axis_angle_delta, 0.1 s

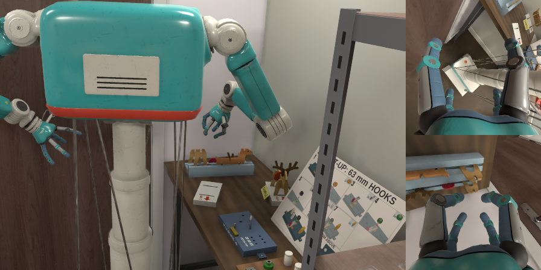R 395 -277 976, 31 37 -88, 53 70 48, 45, tips 0 -31 123, 28 0 123, 0 28 123, -28 0 123. L 254 267 944, 23 -68 -70, 25 -66 71, 126, tips 0 73 123, 73 0 123, 0 -73 123, -73 0 123. Base. Camera -1166 -149 1519, 94 -6 -34, -5 -100 4

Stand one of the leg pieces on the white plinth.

right position: 0.1 0.0 -0.9; rotation: 0.37 0.90 0.21 4.7; gripper: 4.5; thumb: 0.0 0.2 0.0; index: 0.2 0.0 0.1; middle: 0.0 0.2 0.1; ring: -0.2 0.0 0.1
left position: 0.0 0.0 0.0; rotation: -0.07 0.99 -0.08 0.1
base: 0.0 0.0 0.0
